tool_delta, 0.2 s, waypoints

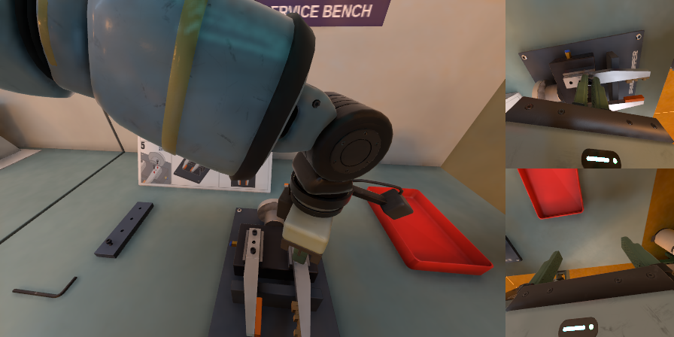R 458 187 116, 0 100 0, 100 0 0, 110. L 81 282 163, 0 100 0, -46 0 -89, 9. Base. Head 0 35. Camera 374, 0 57 82, 100 0 0

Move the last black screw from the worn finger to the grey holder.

R500500500 L500500497500500482491 B500500500
